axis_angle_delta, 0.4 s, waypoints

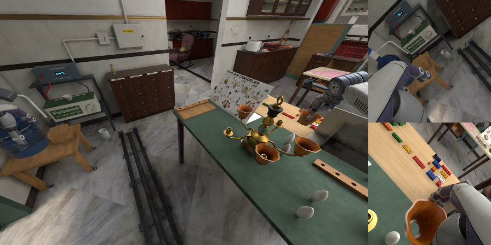R 635 -634 1009, 0 0 -100, 72 -70 0, 75, tips 15 1 125, 24 92 125, 6 89 125, -10 42 56, -22 41 51. L 449 551 1077, 8 4 -100, -86 -50 -9, 96, tips 15 10 124, 24 -101 126, 6 -104 125, -10 -40 66, -22 -39 59. Base. Head 0 40. Camera 135 0 1375, 77 0 -64, 0 -100 0

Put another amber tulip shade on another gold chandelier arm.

right position: 4.6 7.1 -0.6; rotation: 0.05 0.01 1.00 7.0; gripper: 6.1; thumb: 0.1 1.5 0.1; index: -0.1 -1.0 0.1; middle: 0.0 -0.5 0.0; ring: 0.0 0.0 0.0; little: 0.1 0.0 0.1
left position: 0.0 0.0 0.0; rotation: -0.15 0.92 0.35 0.2; thumb: 0.0 0.0 0.0; index: 0.0 -0.3 -0.1; middle: 0.0 0.0 0.0; ring: 0.0 0.0 0.0; little: 0.0 0.0 0.0
base: 0.0 0.0 0.0
